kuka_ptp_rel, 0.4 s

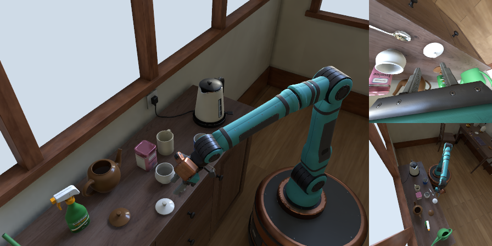R joints -59 2 105 -13 40 21, 459 613 111, 40 41 -82, -71 70 0, 48. Camera -30 1231 1125, 44 -61 -66, -82 -57 -1

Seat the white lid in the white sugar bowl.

PTP_REL {A1 0.20, A2 1.36, A3 0.44, A4 1.91, A5 -2.32, A6 -3.32}
